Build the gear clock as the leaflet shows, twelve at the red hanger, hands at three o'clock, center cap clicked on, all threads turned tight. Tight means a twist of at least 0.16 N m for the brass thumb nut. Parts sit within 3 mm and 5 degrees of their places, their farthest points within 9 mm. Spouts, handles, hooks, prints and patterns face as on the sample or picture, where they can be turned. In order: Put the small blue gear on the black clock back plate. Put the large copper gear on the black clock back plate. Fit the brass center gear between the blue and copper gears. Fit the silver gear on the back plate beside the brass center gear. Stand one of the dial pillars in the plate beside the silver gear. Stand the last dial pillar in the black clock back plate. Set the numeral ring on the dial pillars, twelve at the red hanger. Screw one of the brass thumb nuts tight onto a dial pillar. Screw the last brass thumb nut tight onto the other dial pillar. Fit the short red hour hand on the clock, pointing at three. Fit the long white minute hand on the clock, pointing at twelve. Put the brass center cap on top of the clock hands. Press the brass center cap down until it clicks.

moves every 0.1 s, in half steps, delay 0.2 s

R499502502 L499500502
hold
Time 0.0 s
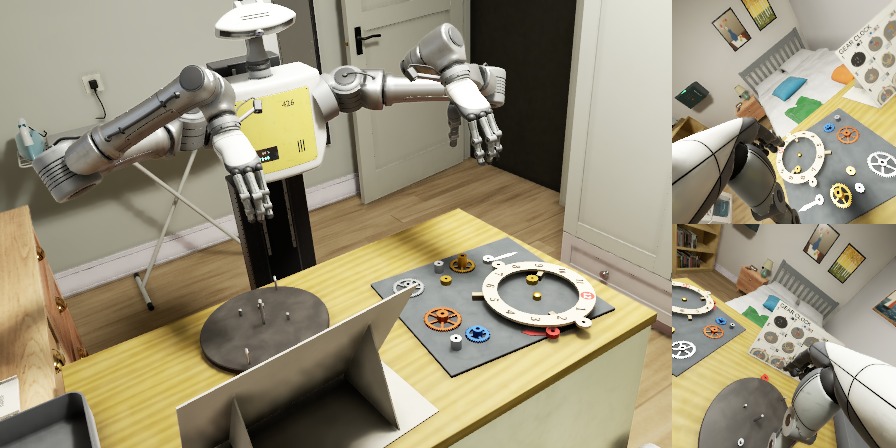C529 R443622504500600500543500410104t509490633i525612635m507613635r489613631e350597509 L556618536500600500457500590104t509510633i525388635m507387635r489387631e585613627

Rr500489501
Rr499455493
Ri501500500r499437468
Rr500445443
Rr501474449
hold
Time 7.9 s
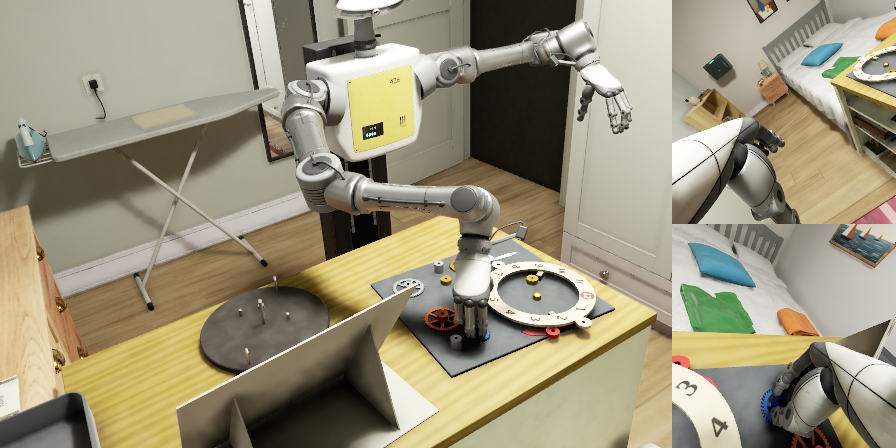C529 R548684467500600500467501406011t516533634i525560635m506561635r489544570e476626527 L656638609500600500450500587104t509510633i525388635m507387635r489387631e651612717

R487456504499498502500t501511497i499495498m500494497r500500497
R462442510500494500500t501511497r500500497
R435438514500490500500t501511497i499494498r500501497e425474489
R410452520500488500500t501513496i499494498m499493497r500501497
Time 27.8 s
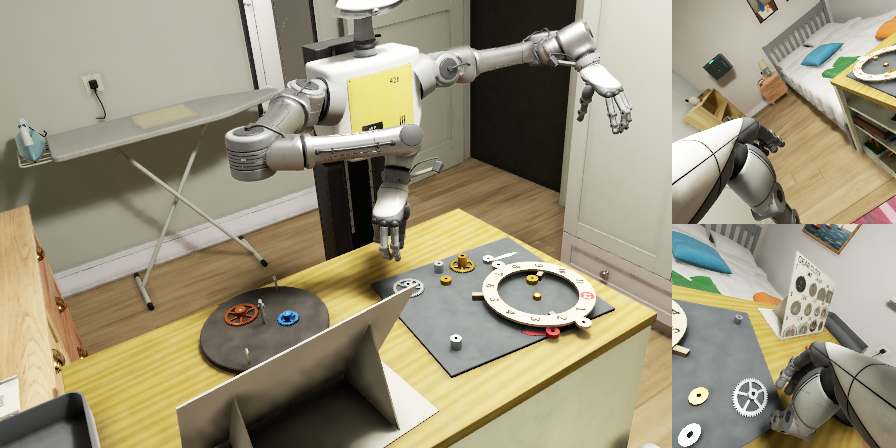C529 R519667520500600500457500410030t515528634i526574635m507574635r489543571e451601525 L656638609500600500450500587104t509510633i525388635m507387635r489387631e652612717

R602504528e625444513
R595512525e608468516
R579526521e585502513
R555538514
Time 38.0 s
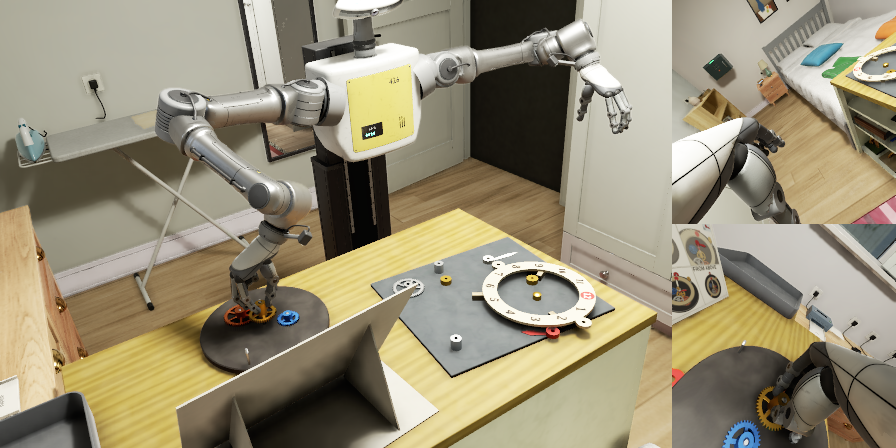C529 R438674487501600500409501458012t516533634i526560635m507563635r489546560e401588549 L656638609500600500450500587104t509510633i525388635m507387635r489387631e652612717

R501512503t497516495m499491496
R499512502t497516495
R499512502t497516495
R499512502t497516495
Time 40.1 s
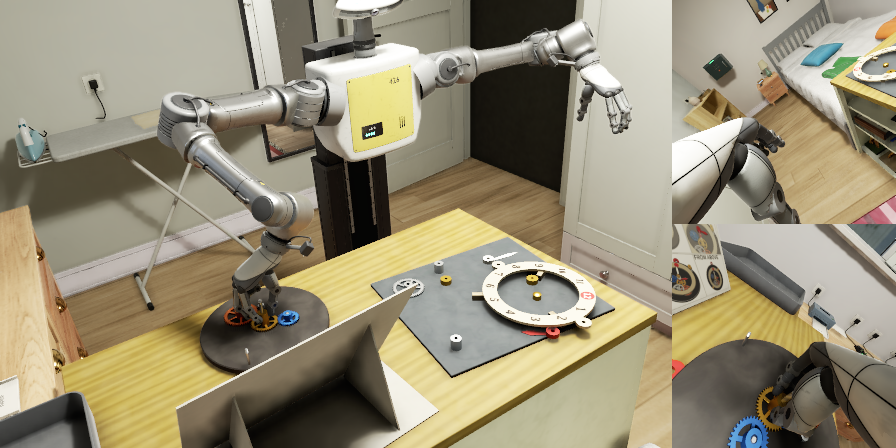C529 R438680487501600500409501458016t515531634i526561636m507565635r489546560e402590547 L656638609500600500450500587104t509510633i525388635m507387635r489387631e652612717

Rt499496500i500505500m500505500r500500501
Rt499494500i500510500m500507500r500498505
R499490502t499496500i500509500r500499506
R501468503t500499500r500499506
R503448504t500502500r500499506
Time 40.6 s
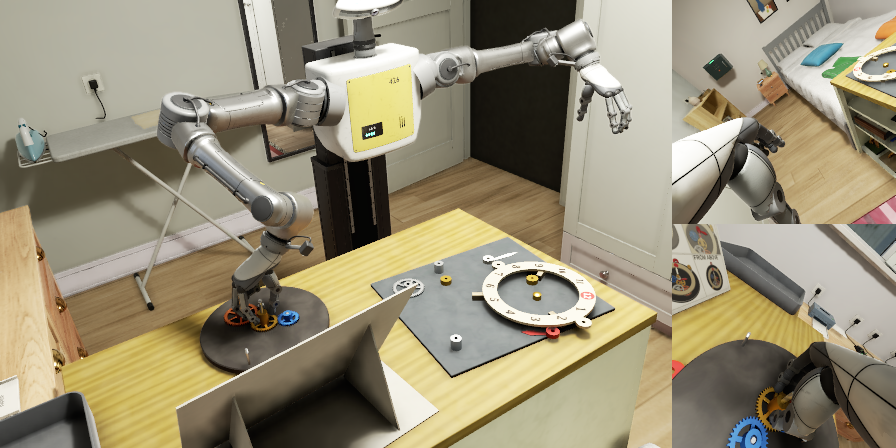C529 R438679487501600500409501458028t514526634i526570635m507571635r489545564e402589547 L656638609500600500450500587104t509510633i525388635m507387635r489387631e652612717

R504434504t501503500r500499505
R521436508500504500500
R546450516500514500500
R570468521502522501500
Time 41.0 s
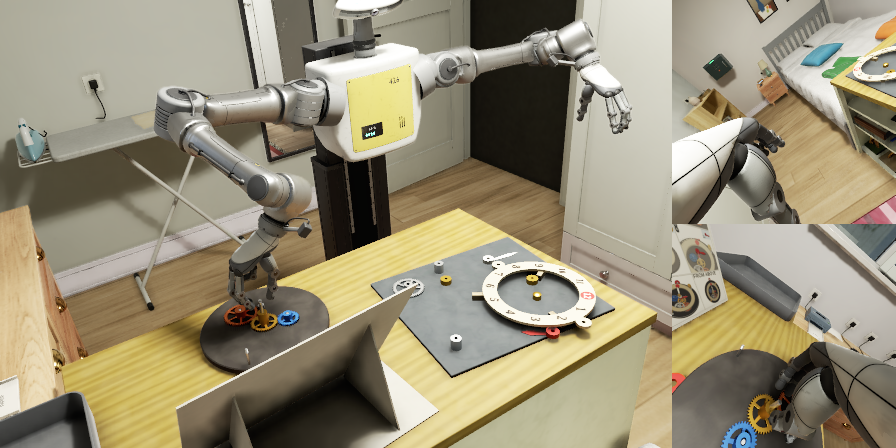C529 R440666488501600500409501459027t515528634i526572635m507572636r489544570e400586550 L656638609500600500450500587104t509510633i525388635m507387635r489387631e652612717

R584484524502530501500
R591496528500536500500
R592500530500538500500e579506450
R590502531502538501500e586498453
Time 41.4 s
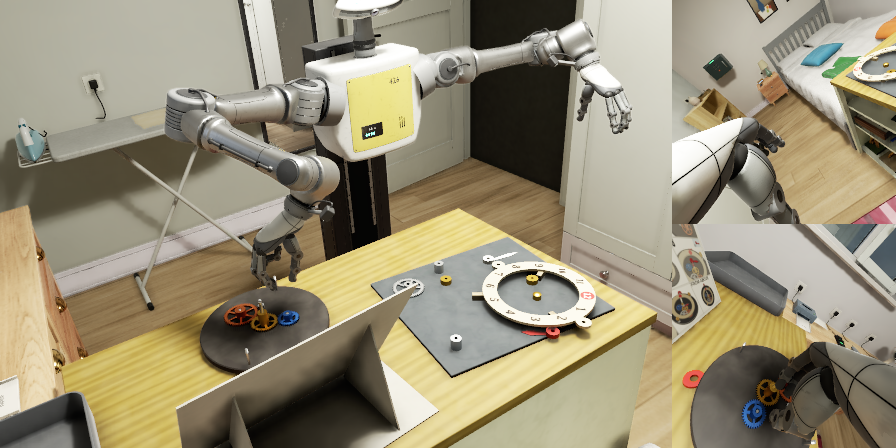C529 R459661493501600500402501482027t515529634i526572635m507572636r489544571e411587541 L656638608500600500450500587104t509510633i525388635m507387635r489387631e652612717

R590502529502536501500e592488459
R592502530500536500500e597476466
R590502529501536498500e600468474
R589504528501538498500e597474479
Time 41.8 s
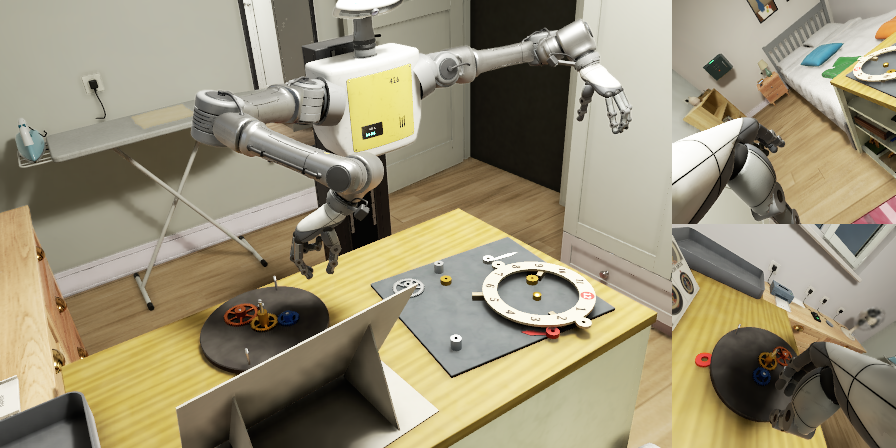C529 R476661499500600500400500506027t515529634i526572635m507572636r489544571e430585532 L656638609500600500450500587104t509510633i525388635m507387635r489387631e651612717

R589506528501538498500e596482483
R589510528501538498500e590498485
R589516527501536498500
R585526527501536498500
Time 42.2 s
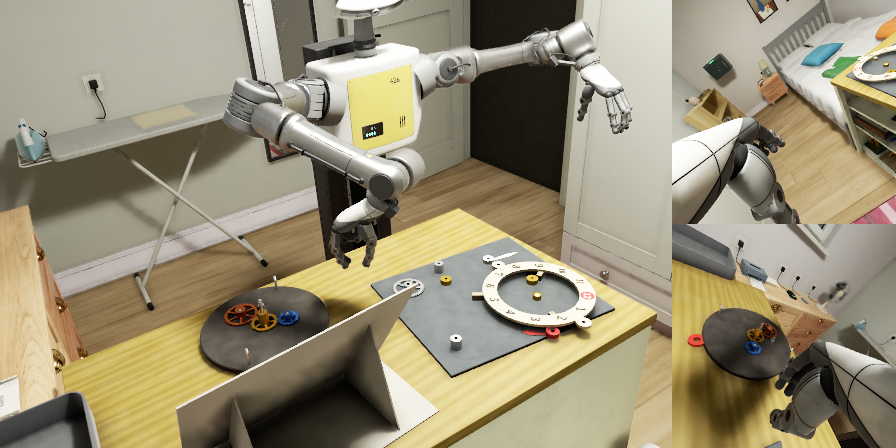C529 R495662505500600500406500533027t515529634i526572635m507572636r489544571e450581529 L656638609500600500450500587104t509510633i525388635m507387635r489387631e651612717

R581536527501536498500
R569548523501534498500
R555560519501528498500
R537562512499518497500
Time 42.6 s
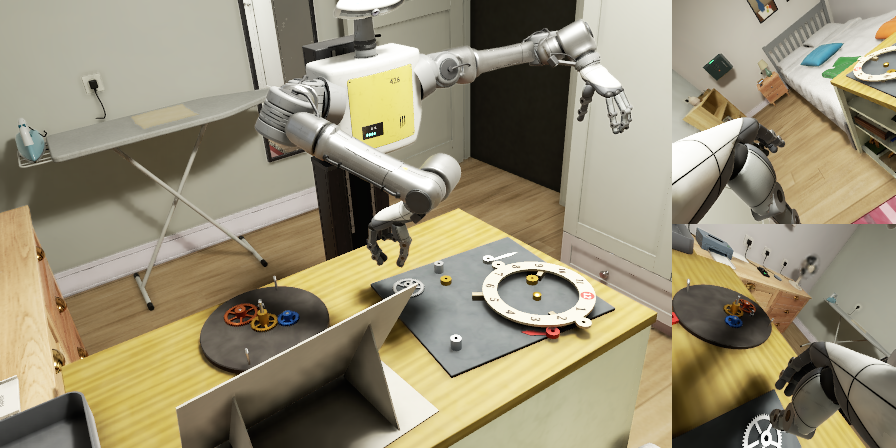C529 R513669510499600500418499557027t515529634i526572635m507572636r489544571e464590526 L656638609500600500450500587104t509510633i525388635m507387635r489387631e651612717

R515556505499508497500
R501540503
hold
hold
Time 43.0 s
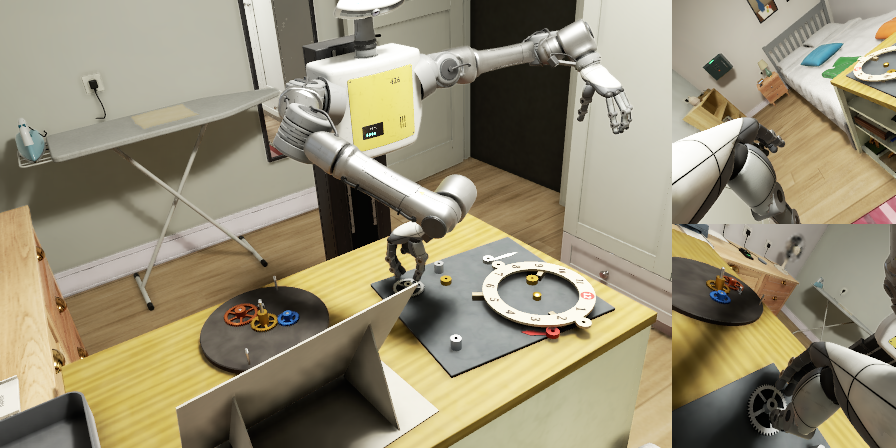C529 R518680511500600500423500563027t515529634i526572635m507572636r489544571e469598525 L656638609500600500450500587104t509510633i525388635m507387635r489387631e651612717

hold
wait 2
R496504500
R494504499
R496502500
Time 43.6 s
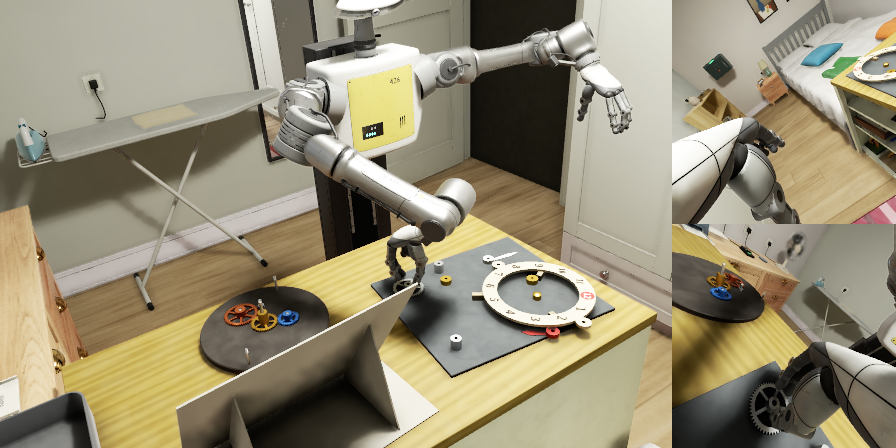C529 R518680511500600500423500563027t515529634i526572635m507572636r489544571e469598525 L656638609500600500450500587104t509510633i525388635m507387635r489387631e651612717

hold
hold
R497508501
R498516499
R498520499
